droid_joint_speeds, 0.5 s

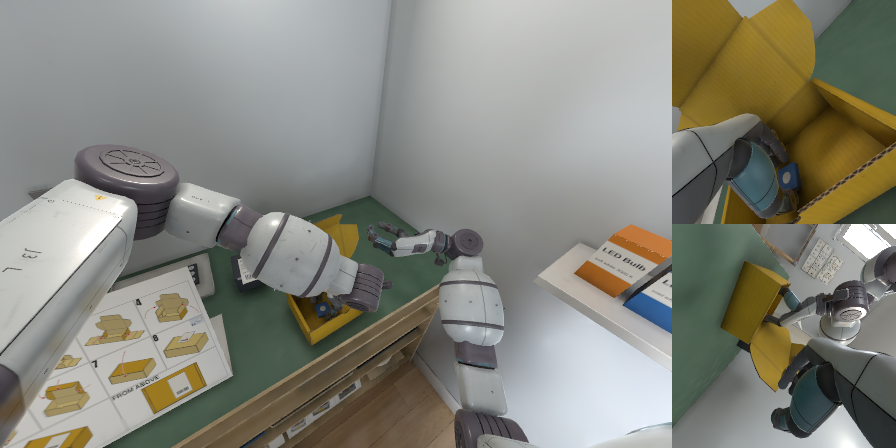R joints 26 13 20 101 99 -86 -151, 680 -250 1062, 86 51 1, -51 86 7, 32, tips 21 31 153, 30 84 154, 6 84 154. L joints 106 8 -122 112 57 -96 131, 534 -45 908, -4 24 -97, -92 -39 -6, 47, tips 21 -24 153, 30 -91 155, 6 -91 154. Torso joints 540. Base. Camera 150 -15 1530, 77 -14 -62, -18 -98 0

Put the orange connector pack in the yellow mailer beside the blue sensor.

[0.00, 0.00, 0.00, 0.00, 0.00, 0.00, 0.00, 0.73, 0.000, 0.000, 0.000, 0.000, 0.000, 0.000, 0.000, 0.000, 0.000, 0.20, 0.07, 0.19, 0.18, 0.21, -0.12, -0.02, 0.49, 0.000, 0.013, 0.000, 0.000, -0.013, 0.000, 0.000, -0.015, 0.000, -0.001, 0.000, 0.000, 0.000]
